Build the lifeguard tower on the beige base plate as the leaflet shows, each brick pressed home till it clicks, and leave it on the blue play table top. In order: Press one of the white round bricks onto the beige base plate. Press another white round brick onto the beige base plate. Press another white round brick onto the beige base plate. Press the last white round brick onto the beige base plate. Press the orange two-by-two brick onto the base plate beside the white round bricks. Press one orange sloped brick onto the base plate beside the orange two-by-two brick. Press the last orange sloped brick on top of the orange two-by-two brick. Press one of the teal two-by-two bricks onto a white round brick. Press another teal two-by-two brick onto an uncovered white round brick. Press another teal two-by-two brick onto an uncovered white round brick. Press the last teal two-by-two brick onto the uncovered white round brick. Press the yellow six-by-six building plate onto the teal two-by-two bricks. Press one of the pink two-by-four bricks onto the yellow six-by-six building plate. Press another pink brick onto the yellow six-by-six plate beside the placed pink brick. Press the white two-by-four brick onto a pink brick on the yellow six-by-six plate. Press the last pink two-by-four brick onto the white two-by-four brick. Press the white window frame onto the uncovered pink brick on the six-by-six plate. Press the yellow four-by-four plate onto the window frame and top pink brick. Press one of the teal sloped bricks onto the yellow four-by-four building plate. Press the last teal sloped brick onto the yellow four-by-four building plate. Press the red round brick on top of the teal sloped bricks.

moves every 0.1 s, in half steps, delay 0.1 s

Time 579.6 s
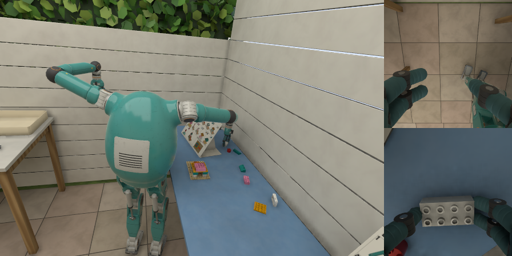C525 R589702620500600500548500588058t500462645i512537646m488537647e569616553 L335625615500600500598500518050t500534645i512467646m488467646e307572545

R484432499
R468426497i500483497
R456434495500502500500
R451448492e513460484
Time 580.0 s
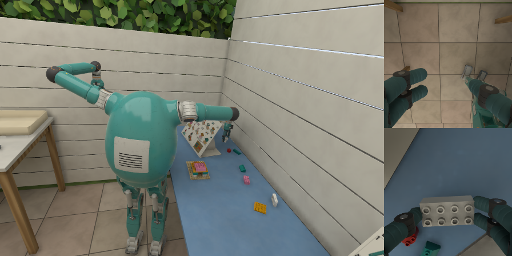C525 R586689620500600500548500588058t500462645i512537646m488537647e573609549 L335625615500600500598500518050t500534645i512467646m488467646e307571545

R453462492
R461474492498502502500
R477488494
R492496499
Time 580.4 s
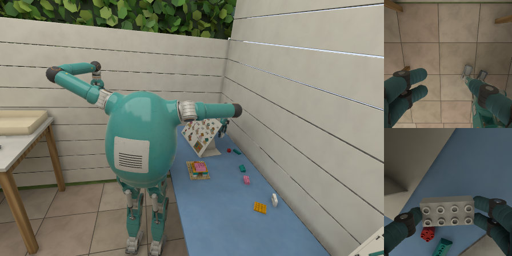C525 R576680618500600500549500587058t500462645i512537646m488537647e575602546 L335625615500600500598500518050t500534645i512467646m488467646e307572545

hold
hold
B500499497
B498497489
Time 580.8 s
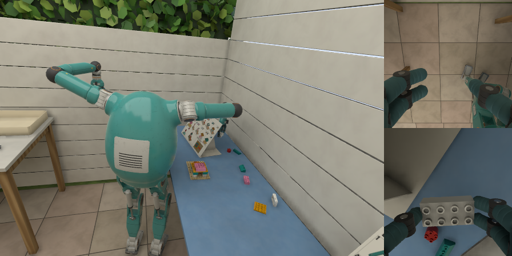C525 R575680618500600500549500587058t500462645i512537646m488537647e575602546 L335625615500600500598500518050t500534645i512467646m488467646e307572545

B496495478
B493492467
B491489456
B489486446
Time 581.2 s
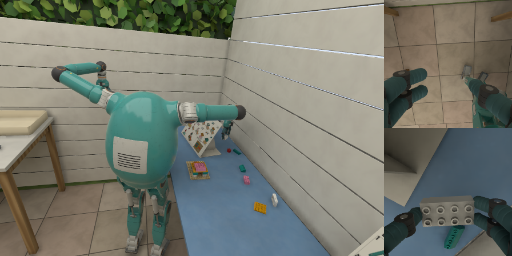C525 R585680605500600500556500583058t500462645i512537646m488537647e579602536 L345625620500600500599500511050t500534645i512467646m488467646e311572551

B488484437
B486483431
B485482426
B485482423
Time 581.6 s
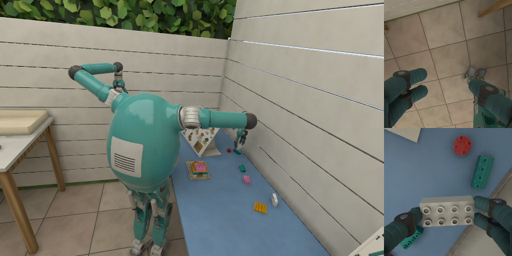C525 R605680570500600500570501571058t500462645i512537646m488537647e586602505 L373625630500600500600500492050t500534645i512467646m488467646e326572568

B484481420
B484481421
B484481424
B486482428
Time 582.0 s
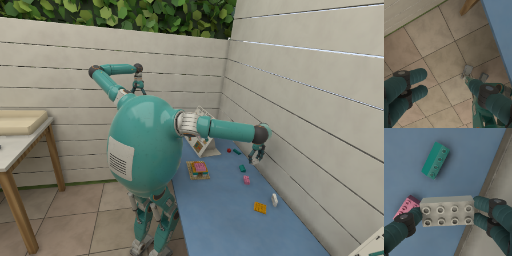C525 R620680522500600500585500553058t500462645i512537646m488537647e586602464 L408625635500600500595500469050t500534645i512467646m488467646e348572586

B487484433
B488486441
B490488450
B492490460
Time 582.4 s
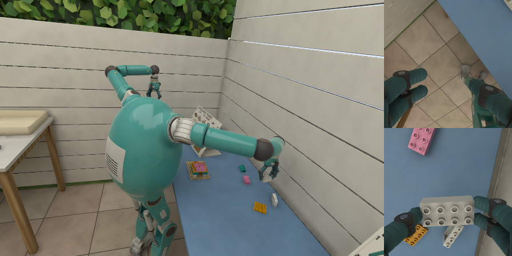C525 R624680481500600500594500535058t500462645i512537646m488537647e579602429 L437625632500600500587500451050t500534645i512467646m488467646e370572596

B495492470
B497495481
hold
hold
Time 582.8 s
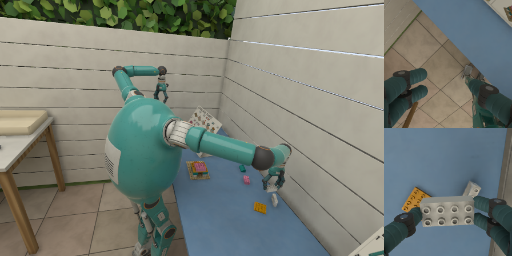C525 R623680464500600500596500528058t500462645i512537646m488537647e573602413 L449625630500600500583500444050t500534645i512467646m488467646e381572599

R493498505 B500500500
R469492519
R444484535500502500500
R418476551500504500500
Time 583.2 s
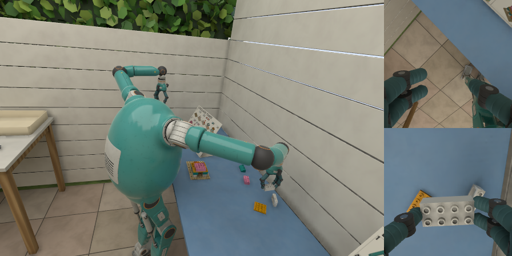C525 R619679467500600500596500528058t500462645i512537646m488537647e572601412 L449625630500600500583500444050t500534645i512467646m488467646e381572599

R405474560
R399472562501504502500
R399474562501504502500
R396474561e508492521
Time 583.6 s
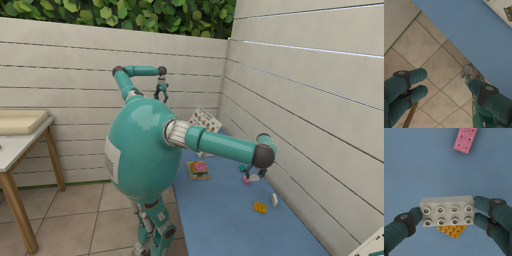C525 R599673479500600500597500525058t500462645i512537646m488537647e572599411 L449625630500600500583500444050t500534645i512467646m488467646e381572599

R395474560500504503500
R396472557
R395476555500504503500
R394476551500504500500
